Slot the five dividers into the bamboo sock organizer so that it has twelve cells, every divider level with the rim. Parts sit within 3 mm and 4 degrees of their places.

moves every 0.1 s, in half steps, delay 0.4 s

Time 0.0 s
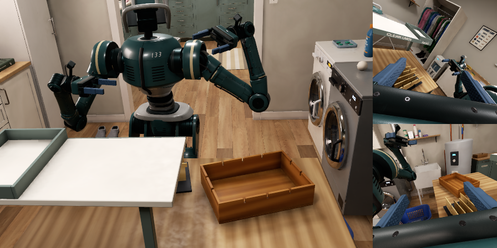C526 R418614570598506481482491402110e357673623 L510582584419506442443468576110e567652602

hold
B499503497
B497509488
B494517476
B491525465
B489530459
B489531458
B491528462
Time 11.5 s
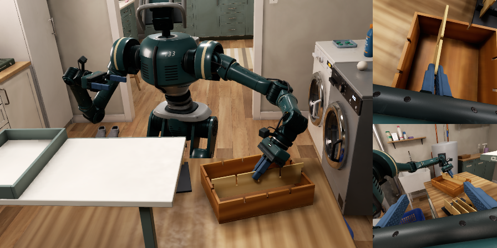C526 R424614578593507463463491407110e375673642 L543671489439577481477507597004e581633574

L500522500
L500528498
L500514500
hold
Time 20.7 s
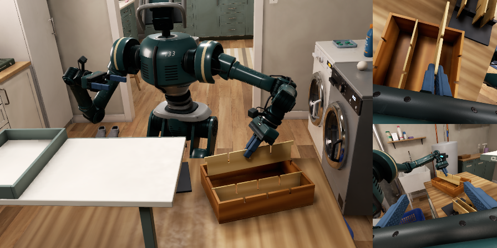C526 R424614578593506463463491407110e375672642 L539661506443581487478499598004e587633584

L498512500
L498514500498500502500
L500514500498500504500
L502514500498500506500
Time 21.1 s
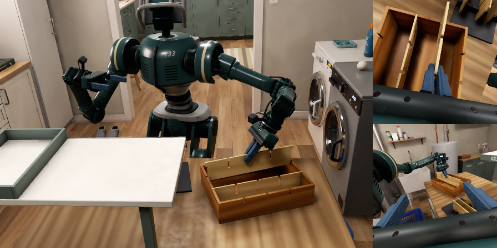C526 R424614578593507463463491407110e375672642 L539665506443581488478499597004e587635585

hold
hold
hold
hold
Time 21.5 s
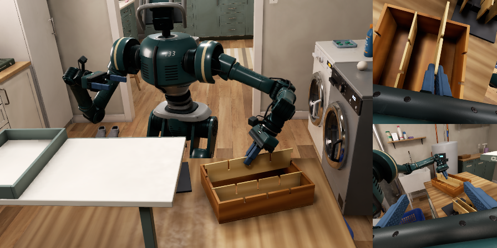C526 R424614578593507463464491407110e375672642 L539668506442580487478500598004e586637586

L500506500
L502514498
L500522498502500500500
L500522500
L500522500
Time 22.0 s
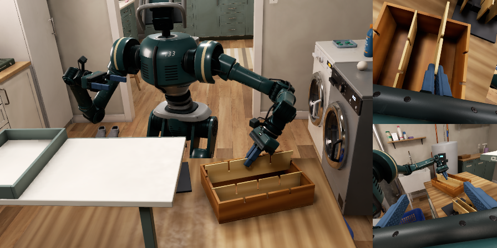C526 R424614578593507463463491407110e375672642 L539669506441580487478500597004e586638586

L500522500
L500522500
L500524500
L500522500
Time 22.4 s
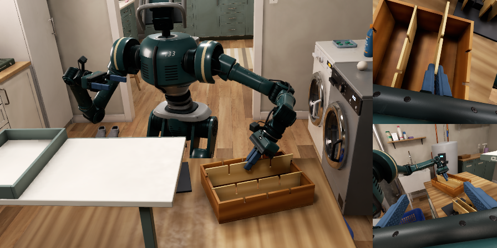C526 R424614578593507463463491407110e375672642 L539673506441580487478499598004e586639586

L500518500
L500512500
hold
hold
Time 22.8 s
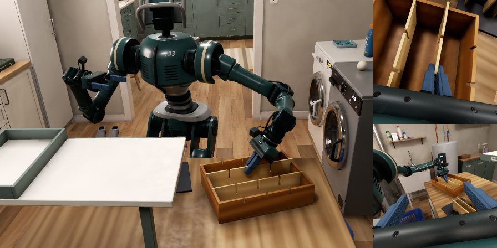C526 R424614578593507463463491407110e375672642 L539678506441580487478499598004e585641587

hold
L500506500500500500517
hold
hold
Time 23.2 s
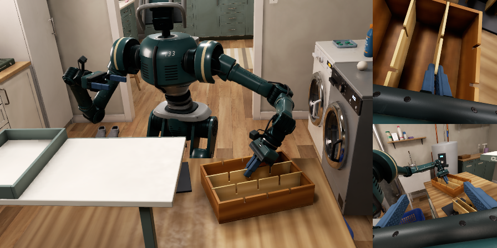C526 R424614579593506463463491407110e375672642 L539680506441580487478499597004e585642587

hold
L500486500
L502464500
L504442494
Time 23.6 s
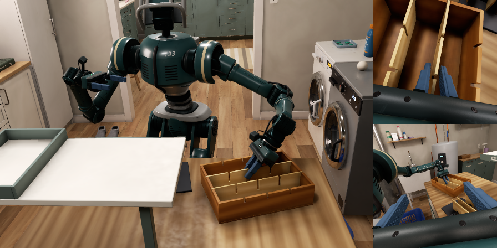C526 R424614578593507463463491407110e375673642 L539681506441580487478499597021e585642587

L505428482
L508440464
L513468445
L516490433e461502438
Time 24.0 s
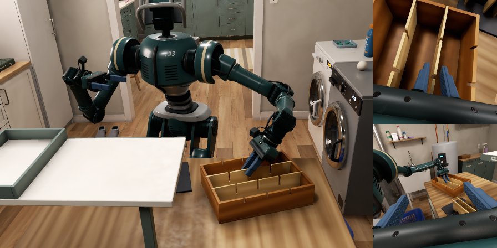C526 R424614578593507463463491407110e375672642 L540676506441580487478499597021e585641587

L515510439e453524445
L507530454
L504546472
L501550486
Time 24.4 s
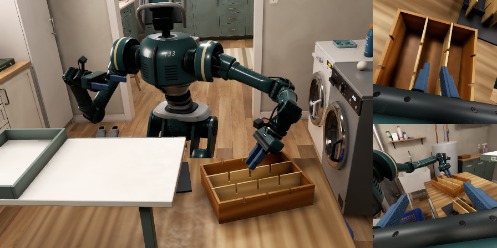C526 R424614578593506463463491407110e375672642 L542666497441580487478499598021e584633579

L500546498
L500544502
L500530500
hold
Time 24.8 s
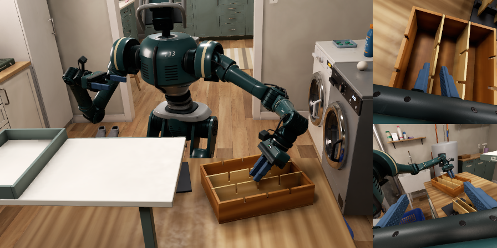C526 R424614578593507463463491407110e375673642 L543672489440579488478499598021e576638570

L500502500
L500500500500500498478
hold
hold
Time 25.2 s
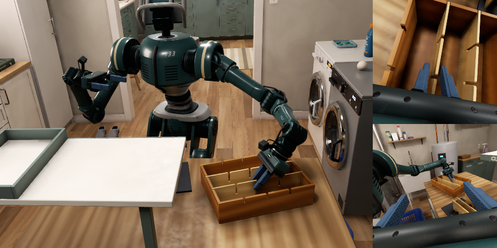C526 R424614578593507463463491407110e374673642 L543680489440579488478499598021e575641571

hold
hold
hold
L502500500500500500517
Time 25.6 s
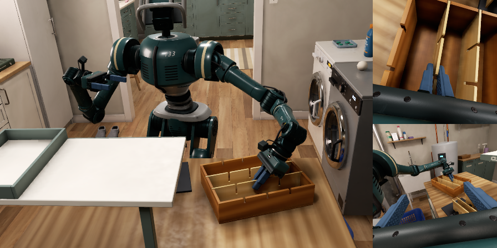C526 R424614578593506463463491407110e375673642 L543680489441580488478499598005e575641571

hold
L500500500
hold
L498494500
L500470500
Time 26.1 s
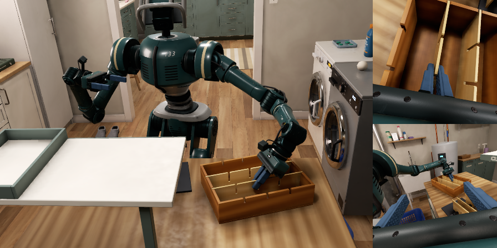C526 R424614578593506463463491407110e375673642 L543680489441580487478499598011e575641571

L500442500
L494416500
L478410505
L445432511500502502500
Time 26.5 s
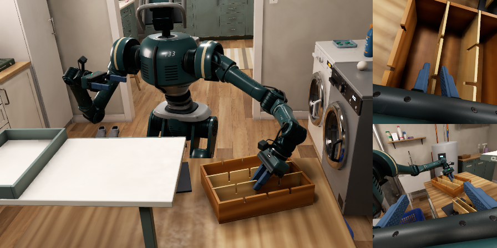C526 R424614578593507463463491407110e375673642 L543679489441580488478499598021e575641571

L411462519500504502500
L393486520500506502500
L389496522e475528487
L389500522498504502500
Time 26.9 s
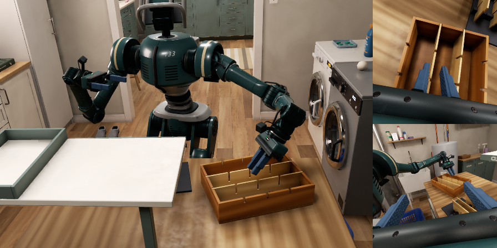C526 R424614578593506463463491407110e375673642 L540662489441580487478499598021e577635570

L389500522498506504500
L389498520
L391498520500504502500
L389498522500506502500
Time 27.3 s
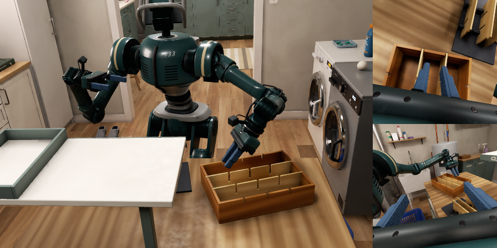C526 R424614578593506463463491407110e374673642 L518659493441580489481499598021e574638568

L389498522498506502500
L391498520498504502500
L389500520500504502500e432522474
L389500522500506502500e426520474
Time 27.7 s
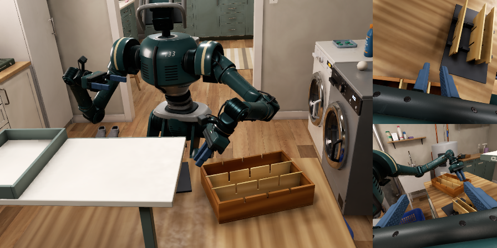C526 R424614578593507463463491407110e374673642 L495659498439579491485499599021e566643563

L391500522500506502500
L393498520498504502500
L403502517498504502500
L431516514
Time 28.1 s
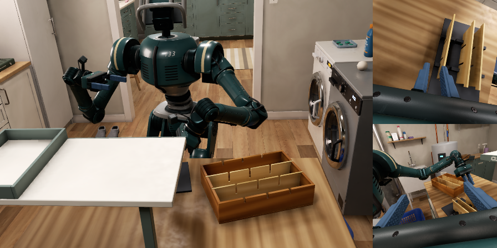C526 R424614578593507463463491407110e374673642 L472659502438578493488500599021e553647557

L460526508
L484520503
hold
hold
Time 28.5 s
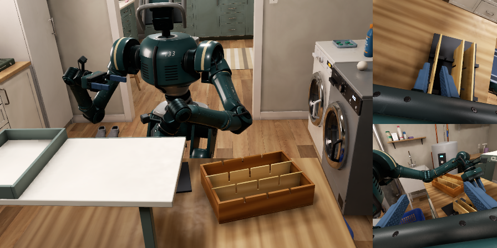C526 R424614578593506463463491407110e375672642 L450660506437578495492500600021e538649552

L502504500
L502522500500500502500
L502542500
L502554500502500502500
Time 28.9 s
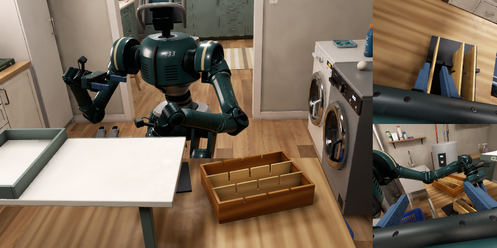C526 R424614578593506463463491407110e375672642 L447663506437578495492500600021e535651552

L500554500
L498548502
L498540502
L500526500
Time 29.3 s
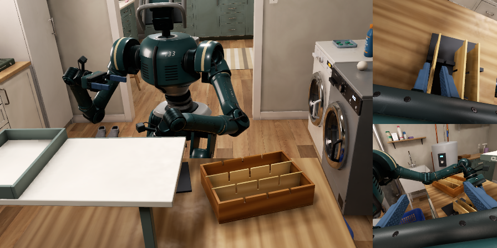C526 R424614578593507463463491407110e375673642 L447669506436577495492500600021e536653554

hold
hold
L500498500500502500478
hold
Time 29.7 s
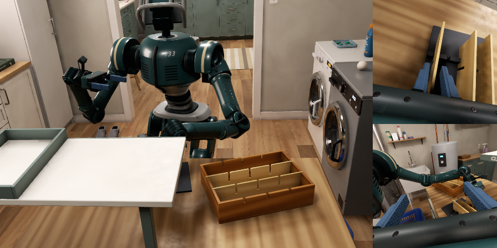C526 R424614578593507463463491407110e375673642 L447678506436577495492499600021e537656556

L500500500500500500500
hold
hold
hold
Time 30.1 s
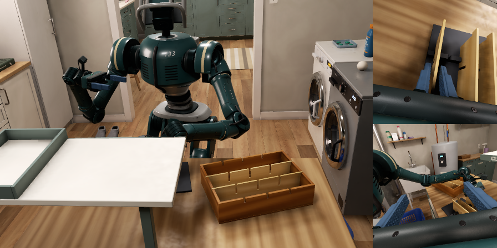C526 R424614578593506463463491407110e375673642 L447679506436577496493500600013e537657557

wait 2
L500476500e496496496
L500448500e493486488
L500416500e493472478
L502400500e493464474
L512396497500496500500
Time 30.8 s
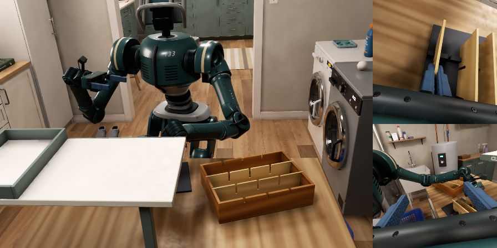C526 R424614578593506463463491407110e375673642 L447679506436577495492500600004e537656557

L524404497500490500500
L550432495500478500500
L574464494500468500500
L586492491500464500500
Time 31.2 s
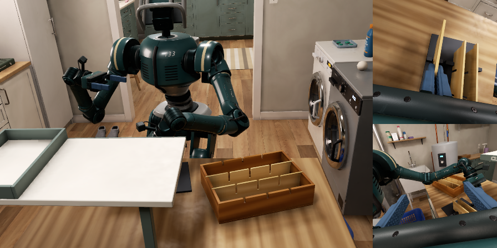C526 R424614578593506463463491407110e375673642 L447663506436577495492500600004e535652553

L586500491502464500500
L588504491502462500500e568504534
L588504491500462500500
L588504491500464500500
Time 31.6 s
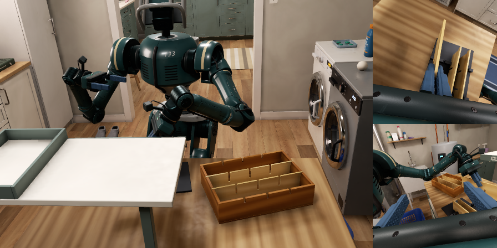C526 R424614578593506463464491407110e374673642 L457649505438577486477500597004e542646552

L588502491500464500500
L590504491502462500500
L590504491502462500500
L590504491500462500500
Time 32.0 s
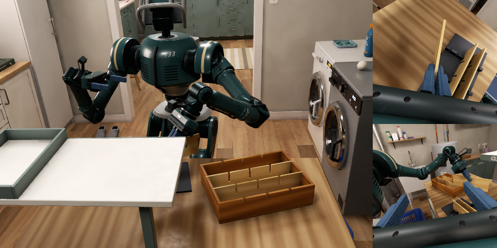C526 R424614578593506463464491407110e374673642 L476649504444577470452499588004e557647559

L588504493500464500500e553476547
L590504493502464500500e547476545
L590504493502462498500e540482544
L590502493500462498500
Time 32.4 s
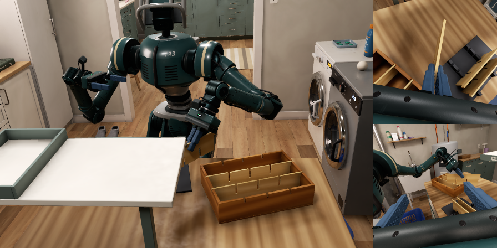C526 R424614578593506463464491407110e374673642 L494650502454577456430499571004e571643568

L590502493500462500500
L592504493500462500500
L592504493500462498500
L594504493500460498500
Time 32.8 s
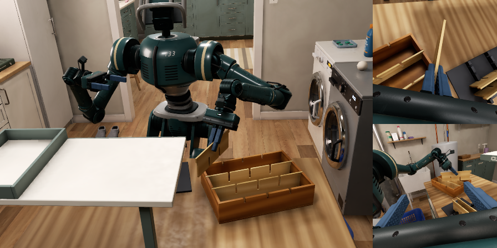C526 R424614578593506463464491407110e375672642 L514651500467577445413499550004e582638578

L592502495500462500500
L594504495502462500500
L592504495502462500500
L590508495500462500500
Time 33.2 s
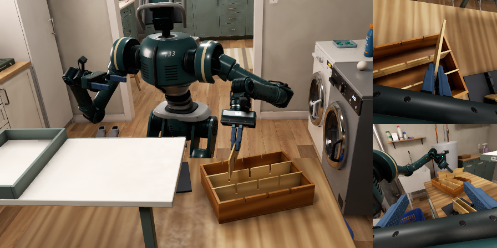C526 R424614578593506463464491407110e375672642 L533651499483577438403499524004e585641586

L582514497500466500500
L558528499500476500500
L532536498500486498500
L512528499
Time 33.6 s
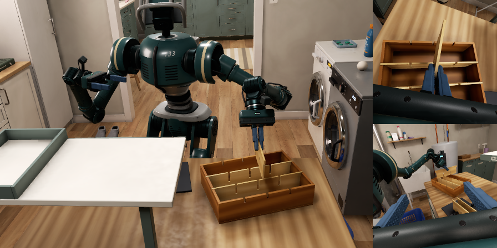C526 R424614578593506463463491407110e375672642 L552652499501577437400498497004e585645591

L504510500500498500500
hold
hold
L498504504506498500500
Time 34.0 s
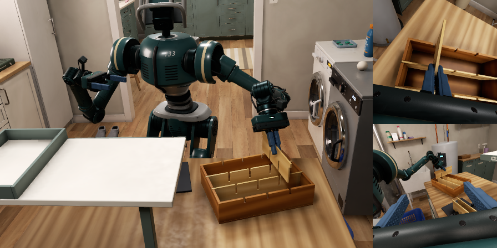C526 R424614578593507463463491407110e375672642 L565657499512577438402499479004e584649594

L498510506508498500500
L498516504508498500500
L500522500
L500522498
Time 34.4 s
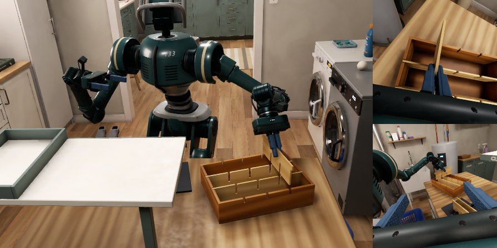C526 R424614578593507463463491407110e375672642 L565658498513577438402499478004e584650595

L500522500
L500518500
L500516498
L500514498
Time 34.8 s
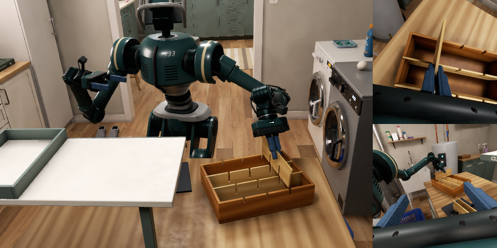C526 R424614578593507463463491407110e375672642 L565661499514580442403500476004e584649594

L500512498
L500510500498500500500
L500510502494500500500
L500508504494502498500
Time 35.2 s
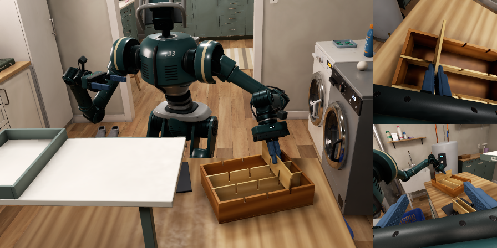C526 R424614578593507463463491407110e375672642 L565665499514580442403500477004e583650595

L498506504494500498500
hold
L498502502498500500500
hold
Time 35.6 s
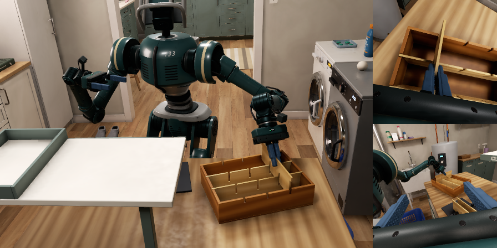C526 R424614578593506463463491407110e375672642 L565668499514579441403500477004e583652597

hold
L502506500
L502516500
L500522500
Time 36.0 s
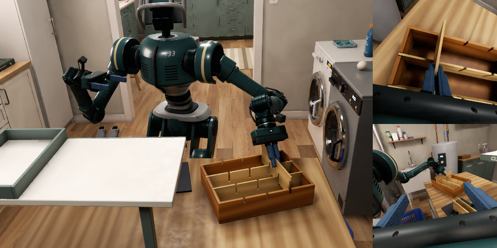C526 R424614578593506463463491407110e375672642 L565669499515577438403500477004e582654598

L500522500
L500522500
L500524500
L500524500
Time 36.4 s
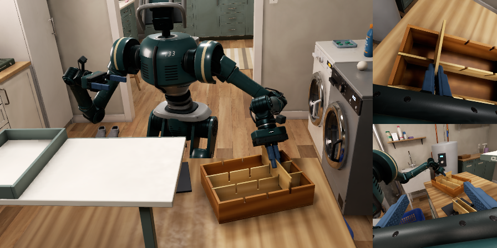C526 R424614578593506463463491407110e375672642 L565670500514577438403500477004e582654599

L500522500
L500522500
L500520500
L500512500
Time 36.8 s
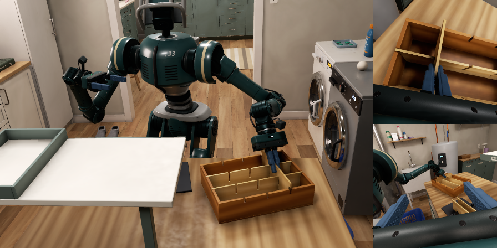C526 R424614578593507463463491407110e375672642 L565675499514577438403500477004e581656601

hold
hold
L500500500500500500518
hold
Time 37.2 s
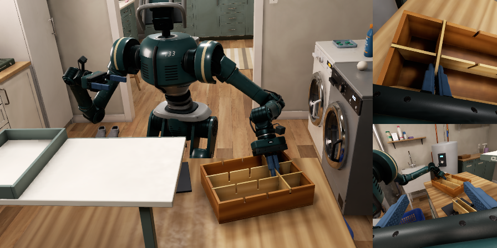C526 R424614578593507463463491407110e375672642 L565680499515577438403500477004e581658602

hold
hold
L500494500
L500470500
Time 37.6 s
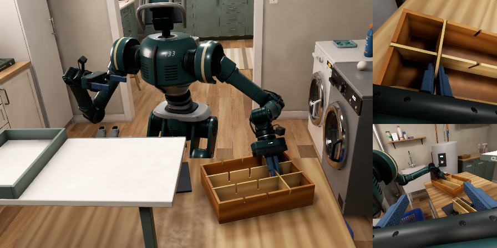C526 R424614578593507463463491407110e375672642 L565681499515577438403500477011e581658602

L498442500
L494418502502502500500
L482410503502508500500
L450432509500520500500
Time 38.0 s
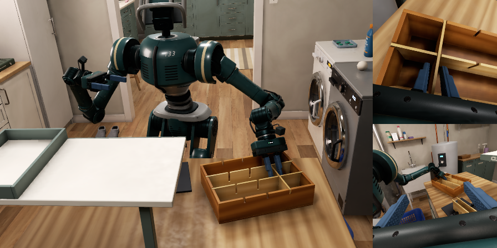C526 R424614578593507463463491407110e375672642 L565680500515577438403500477022e581658602

L423464514500532500500
L409486517502538500500
L405496517502540500500
L405502519500538500500
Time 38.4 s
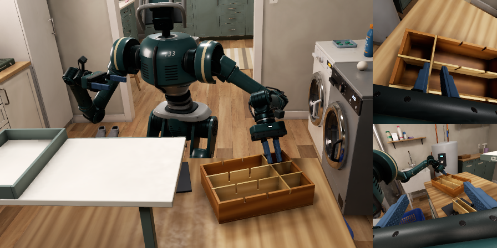C526 R424614578593506463463491407110e375672642 L562663500512578438402500481022e583652597

L407502519500538500500
L407500519500538500500
L407500519500540500500
L407500521500540500500
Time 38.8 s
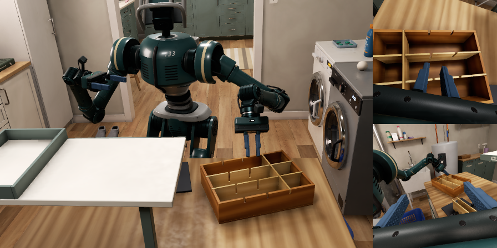C526 R424614578593506463463491407110e375672642 L543660503495578438400500508022e584650594

L407500521500538502500
L409500521502538502500
L409500521502538500500
L407498521500538500500
